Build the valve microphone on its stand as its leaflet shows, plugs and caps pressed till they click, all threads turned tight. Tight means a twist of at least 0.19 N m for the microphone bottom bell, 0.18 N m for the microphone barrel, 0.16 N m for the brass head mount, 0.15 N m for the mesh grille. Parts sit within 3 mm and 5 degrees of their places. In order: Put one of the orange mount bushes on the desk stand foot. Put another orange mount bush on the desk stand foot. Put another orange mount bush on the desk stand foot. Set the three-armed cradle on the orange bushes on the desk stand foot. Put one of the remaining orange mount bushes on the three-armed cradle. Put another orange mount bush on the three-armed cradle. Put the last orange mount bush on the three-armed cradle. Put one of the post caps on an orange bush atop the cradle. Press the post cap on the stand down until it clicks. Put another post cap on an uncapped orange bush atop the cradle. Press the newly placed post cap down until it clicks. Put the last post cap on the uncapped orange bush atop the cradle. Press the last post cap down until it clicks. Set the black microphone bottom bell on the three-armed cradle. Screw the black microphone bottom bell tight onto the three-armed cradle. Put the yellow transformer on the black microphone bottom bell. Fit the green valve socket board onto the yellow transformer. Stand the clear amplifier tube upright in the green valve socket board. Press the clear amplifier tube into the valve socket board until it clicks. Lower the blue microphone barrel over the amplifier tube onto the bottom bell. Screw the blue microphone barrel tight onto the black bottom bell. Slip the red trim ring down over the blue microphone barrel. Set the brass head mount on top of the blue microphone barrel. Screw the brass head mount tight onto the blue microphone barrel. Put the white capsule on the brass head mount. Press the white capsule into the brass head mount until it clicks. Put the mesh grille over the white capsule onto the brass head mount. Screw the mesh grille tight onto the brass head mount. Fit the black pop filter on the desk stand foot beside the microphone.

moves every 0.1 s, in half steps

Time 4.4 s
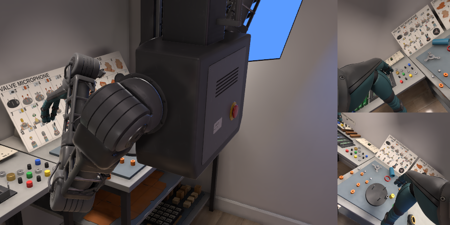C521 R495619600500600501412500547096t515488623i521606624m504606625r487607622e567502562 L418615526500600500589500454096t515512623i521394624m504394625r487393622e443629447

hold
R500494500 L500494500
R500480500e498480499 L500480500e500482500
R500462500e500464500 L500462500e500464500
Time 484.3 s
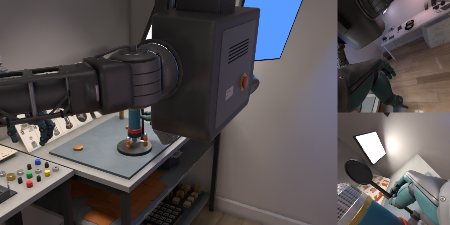C521 R476648621420515558559501581001t515538624i524553626m505554625r490543556e573598593 L412603467500600499400500507059t515490624i524417625m506416625r490460566e411552388

R507506500t505530486i495482492
R504510501i492484492m499487493
R503520500
R501528498
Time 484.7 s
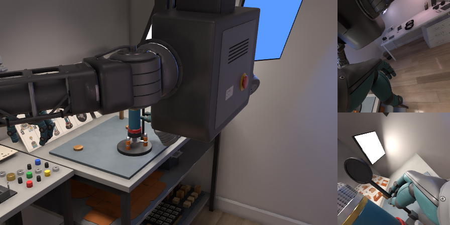C521 R477650621420515558559501581000t517537625i528552626m506553625r490543556e573599592 L412603467500600499400500507059t515490624i524417625m506416625r490460566e411552388

R502534497
R503536495
R503532495
R502524497
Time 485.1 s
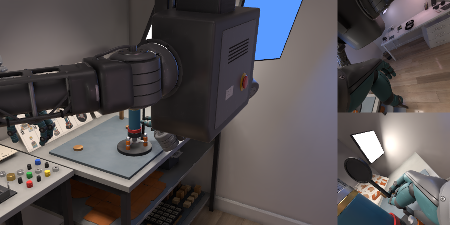C521 R478656621420515558559501581000t518538624i529552626m505553625r490543556e572602590 L412603467500600499400500507059t515490624i524417625m506416625r490460566e411552388

R502516497t502531485i491483492m500489494
hold
hold
R502506497t500516494i499489496m501494497
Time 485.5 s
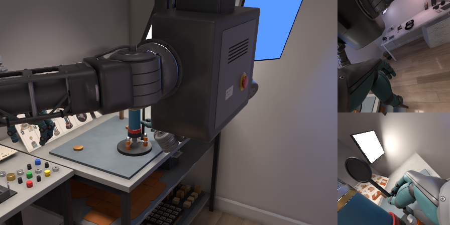C521 R477656621420514558559500581000t519539624i521553626m504554625r490543556e572602590 L412603467500600500400500507059t515490624i524417625m506416625r490460566e411552388

R500500500t500499500i504499500m500499500
R500500500t500497500i505502500m500502500
Rt500496500i502504500m499504500
Rt498491500i502513499m500511500r500499502
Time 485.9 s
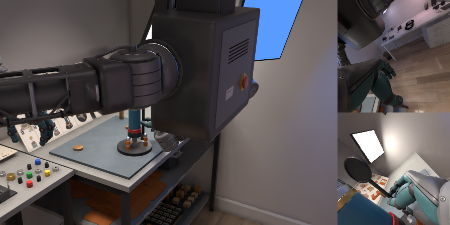C521 R477656621420515558559501581006t519535624i525555626m505556625r490543556e572602590 L412603467500600499400500507059t515490624i524417625m506416625r490460566e411553388

R500498500t497491500i500512499m501509500r500499505
Rt497495500i499507499r500499505
Rt497499500m501502500r500499506
Rt498503500i498499500r500498506
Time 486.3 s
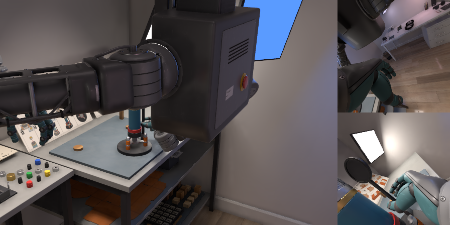C521 R477656621420515558559501581023t516527625i525566625m506565625r490541562e572602590 L412603467500600499400500507059t515490624i524417625m506416625r490460566e411552388

Rt500510498i499497500m501497499r500499504
Rt500502500m501498500
Rt500509498i499496499m500496499
R504500498t499497501i500500501m500500501
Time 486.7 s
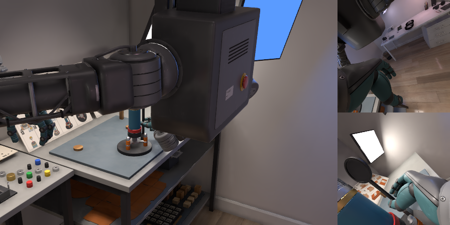C521 R477656621420515558559501581014t516534624i523563625m506563625r490540566e572602590 L412603467500600499400500507059t515490624i524417625m506416625r490460566e411552388

R522496484i500500501
R543490467
R564478448
R572466434
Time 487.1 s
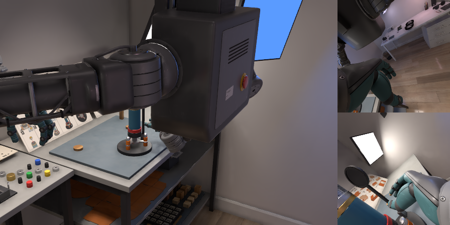C521 R485653615420516558558501581017t515531625i523563626m506563626r490540566e576598591 L412603467500600499400500507059t515490624i524417625m506416625r490460566e411552388

R569456424
R559452424
R547458438
R531468456
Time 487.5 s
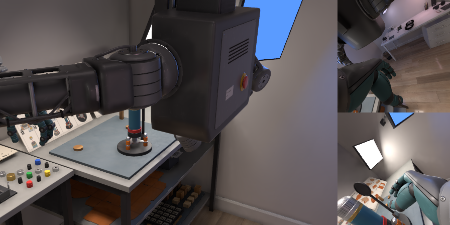C521 R498644600420516558558501581017t515531625i523563626m506563626r490540566e583591592 L412603467500600499400500507059t515490624i524417625m506416625r490460566e411552388

R516484477
hold
R500500500
hold
Rt500495500i500505500m500505500
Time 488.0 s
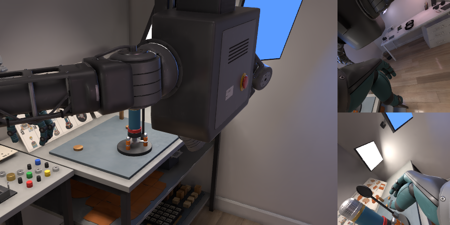C521 R500642597420515558558501581017t515531625i523563626m506563626r490540566e584591591 L412603467500600499400500507059t515490624i524417625m506416625r490460566e411552388

Rt500483500i500517500m500517500
Rt500480500i500520500m500520500
hold
hold
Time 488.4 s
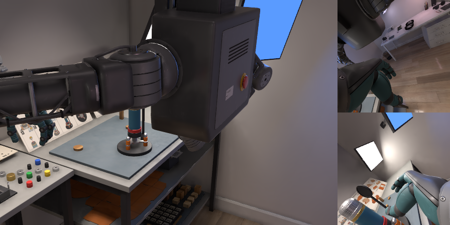C521 R500642597420515558558501581055t515512625i524582626m506582626r490540566e584591591 L412603467500600499400500507059t515490624i524417625m506416625r490460566e411552388

hold
hold
hold
hold
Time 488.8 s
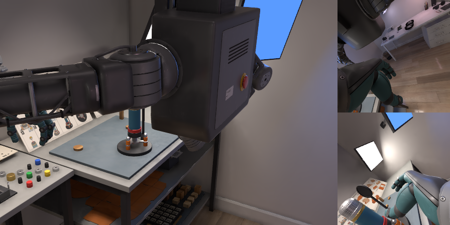C521 R500642597420515558558501581059t515510625i524584626m506584626r490540566e584591591 L412603467500600499400500507059t515490624i524417625m506416625r490460566e411552388

hold
hold
hold
hold
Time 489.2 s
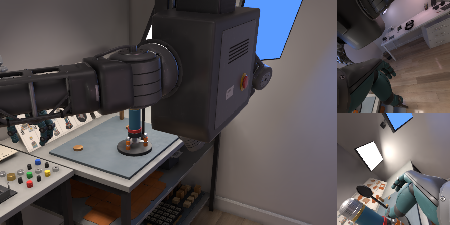C521 R500642597420515558558501581059t515510625i524584626m506584626r490540566e584591591 L412603467500600499400500507059t515490624i524417625m506416625r490460566e411552388

done
